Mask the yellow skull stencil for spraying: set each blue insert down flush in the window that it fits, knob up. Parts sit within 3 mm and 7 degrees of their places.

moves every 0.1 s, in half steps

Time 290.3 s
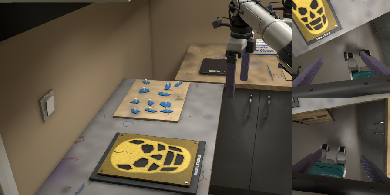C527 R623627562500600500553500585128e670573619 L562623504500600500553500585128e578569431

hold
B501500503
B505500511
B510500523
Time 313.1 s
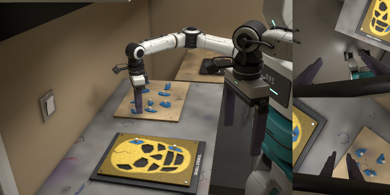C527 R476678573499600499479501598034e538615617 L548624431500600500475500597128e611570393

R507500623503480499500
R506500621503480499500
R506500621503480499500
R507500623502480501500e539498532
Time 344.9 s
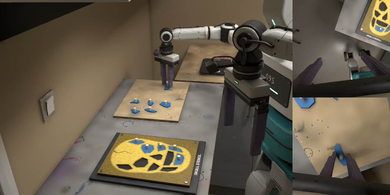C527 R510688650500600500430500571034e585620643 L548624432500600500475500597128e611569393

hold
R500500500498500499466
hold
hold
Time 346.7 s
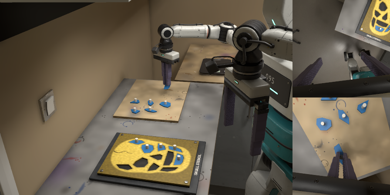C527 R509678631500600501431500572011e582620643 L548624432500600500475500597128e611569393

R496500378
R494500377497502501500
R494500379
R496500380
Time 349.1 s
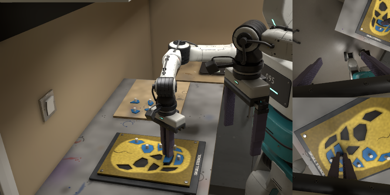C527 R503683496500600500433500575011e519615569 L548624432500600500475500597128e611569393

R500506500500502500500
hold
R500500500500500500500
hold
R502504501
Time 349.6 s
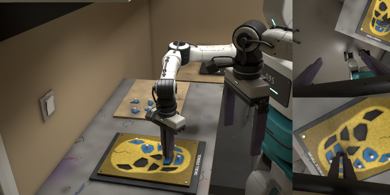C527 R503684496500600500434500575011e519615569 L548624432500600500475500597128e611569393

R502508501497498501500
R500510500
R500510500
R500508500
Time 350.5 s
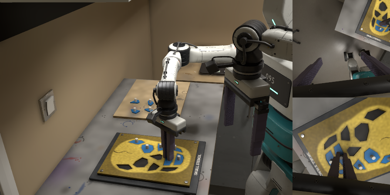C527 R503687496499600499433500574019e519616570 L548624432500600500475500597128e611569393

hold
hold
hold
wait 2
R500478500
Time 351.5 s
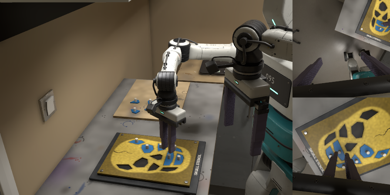C527 R503679499499600499432500574025e520613572 L548624432500600500475500597128e611569393

R501494574500492500500e510492568
R502498600501490498500
R501498617501488498500
R503500624501486498500
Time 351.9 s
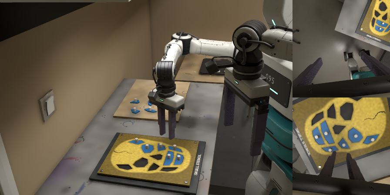C527 R504678522499600499426501568035e524613592 L548624432500600500475500597128e611570393

R505502624503486499500
R505502624503486499500e557500602
R502500626503486499500
R502500626503486499500
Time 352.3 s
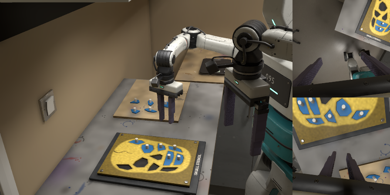C527 R504678549500600499420500559035e536614615 L548624432500600500475500597128e611570393

R503500624503488499500
R503500624500488500500
R502500626502486501500
R502500626503486499500
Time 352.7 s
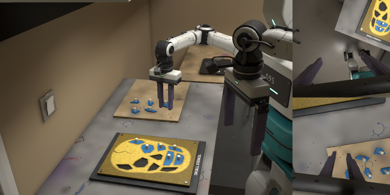C527 R505678576499600499414500551035e553617631 L548624432500600500475500597128e611570393

R503500619503488499500
R502502604503488499500
R503506585502490501500
R501510558502494501500
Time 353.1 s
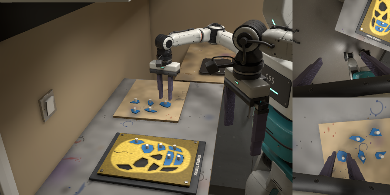C527 R506679597500600499410500544035e567619639 L548624432500600500475500597128e611570393

R499514534
R500520515
R500520504
R500512500
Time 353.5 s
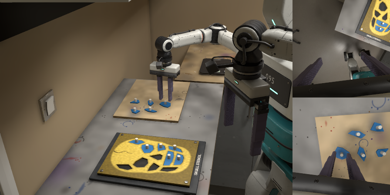C527 R506683600500600500410500544035e570619640 L548624432500600500475500597128e611570393

hold
hold
hold
R496512499500498500500
R494522498
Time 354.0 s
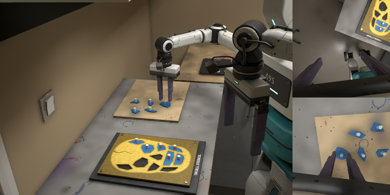C527 R506684600500600500410500543035e570619639 L548624432500600500475500597128e611570393

R496524499
R500518500
hold
hold
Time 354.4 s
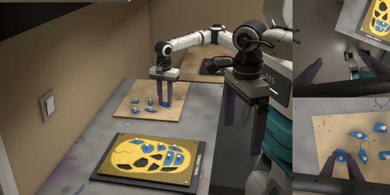C527 R505688600500600500410500543035e569620639 L548624432500600500475500597128e611570393

hold
R500500500500500500466
hold
hold
hold
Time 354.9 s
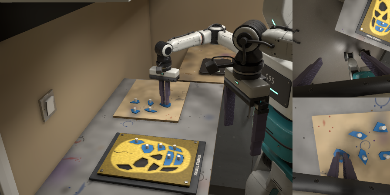C527 R505688600500600500410500543011e569620639 L548624432500600500475500597128e611570393

hold
hold
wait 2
R500476500
R498454499500502500500
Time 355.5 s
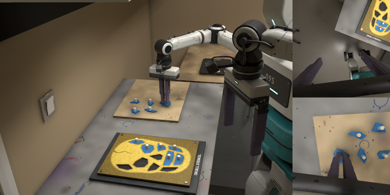C527 R505684600500600500410500543011e569619639 L548624432500600500475500597128e611570393

R497454490500504500500
R494466478500508500500
R488480454500518500500
R483490433501528498500e449488476
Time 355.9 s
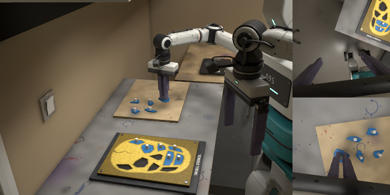C527 R503678593500600500415500552011e565619638 L548623432500600500475500597128e611570393

R478496410500536500500e435486464
R473500393498542499500e422486452
R472500386498544499500
R470500385499546502500
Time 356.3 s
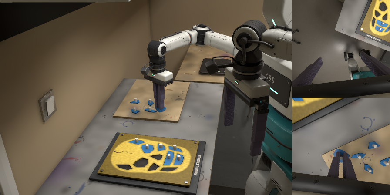C527 R497678570501600501435500576011e549616628 L548624432500600500475500597128e611569393

R472500386499546502500
R472500386497546501500
R472500386497546501500e437488419
R471500388499546502500
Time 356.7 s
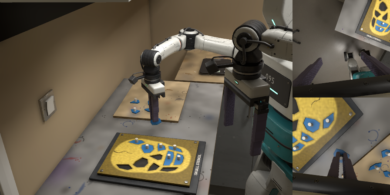C527 R491678545500600500465500594011e533614611 L548624432500600499475501597128e611570393

R471498388499546502500
R472500386497546501500
R472500386497546501500
R469500387499546502500
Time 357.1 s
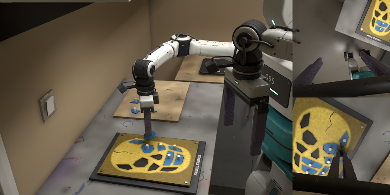C527 R485678520501600500499500600011e522613589 L548624432500600499475501597128e611570393

R469500387499546502500e478490386
R470500389499544502500
R475502404499540502500
R481508422499532502500
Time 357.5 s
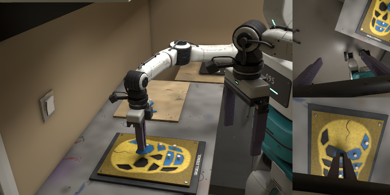C527 R480678498501600501530499595011e519612563 L548624431500600499475501597128e611570393

R484514447497522501500
R490520470497512501500
R494524489
R497526497
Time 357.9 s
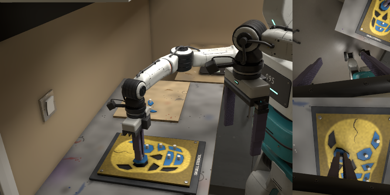C527 R478683492501600500538500593011e520615554 L548624432500600500475500597128e611570393

R500516500
R499506502
R499500502
hold
hold
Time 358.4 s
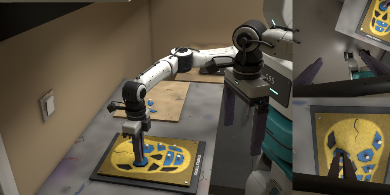C527 R478684492500600500537500593011e520616554 L548624432500600500475500597128e611570393

R500504500502500501500
R501508498501500503500
R503512499
R500512500
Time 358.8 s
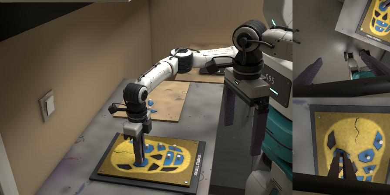C527 R478686492499600500537500593011e520617554 L548624432500600500475500597128e611570393

hold
R500502500
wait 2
R500502500500500500512
hold
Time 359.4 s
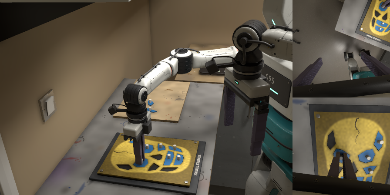C527 R478686492499600500537500593011e520617554 L548624432500600500475500597128e611570393

hold
hold
hold
hold
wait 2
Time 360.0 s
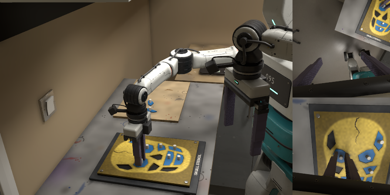C527 R478687492499600500537500593023e520618554 L548624432500600500475500597128e611570393

R500476500
R499456502
R500460511
R501474524500500500511
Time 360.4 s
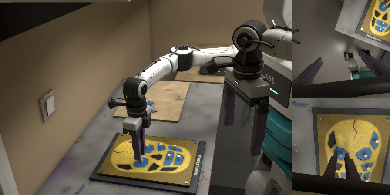C527 R478680493499600500537500593023e520614555 L548624432500600500475500597128e611570393

R504486549500502500500e495482552
R506494573502502501500
R507498597501502503500
R509500613501502503500
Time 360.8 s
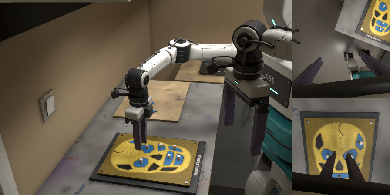C527 R479678508498600501538500592034e520612572 L548624432500600500475500597128e611570393

R510500622
R510500622502502501500
R510500622503502503500e533496601
R510500622e540496595
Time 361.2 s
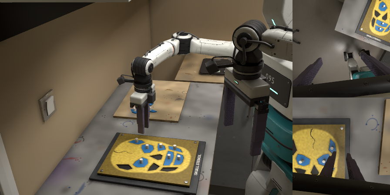C527 R481678531495600501540501592034e525613596 L548624432500600500475500597128e611569393

R510500622502502501500e548500592
R510502622502502501500
R510500622503502503500
R510498622
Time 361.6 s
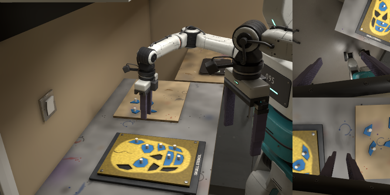C527 R483678561493600502541501591034e537614616 L548624432500600500475500597128e611570393

R510500622504502501500
R508502621504502501500
R508500621503502503500
R509500620
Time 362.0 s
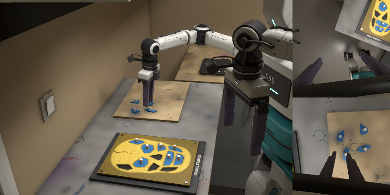C527 R485678587491599504542501591034e552616630 L548624432500600500475500597128e611570393

R508502604502502501500
R508504585504502501500
R504510555
R502514533
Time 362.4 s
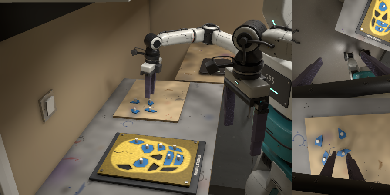C527 R487679606489599505543500591034e561618636 L548624432500600500475500597128e611570393

R500518515
R500520504
R500514500
R500504500499502502500
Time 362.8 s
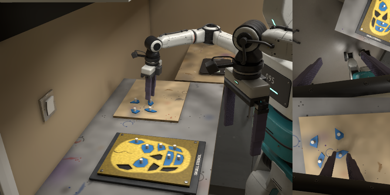C527 R487683608490599505543500590034e562618636 L548624432500600500475500597128e611569393

hold
R500500500500500500500
R498502499
R497512497
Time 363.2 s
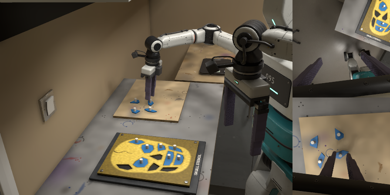C527 R487683608489599505543500590034e562618636 L548624432500600500475500597128e611569393

R497522497
R499522497
R498516499
R500508500
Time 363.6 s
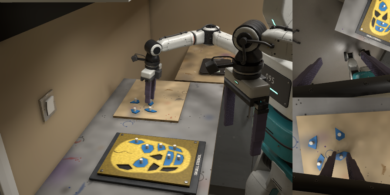C527 R487687607489599505543500590034e562619636 L548624432500600500475500597128e611569393

R500504500
hold
R500500500500500500466
hold
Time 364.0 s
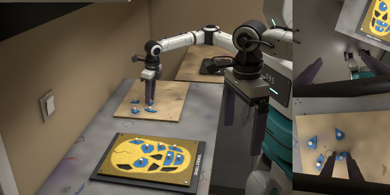C527 R487688607489599505543500590034e562619636 L548624432500600500475500597128e611569393

hold
hold
hold
hold
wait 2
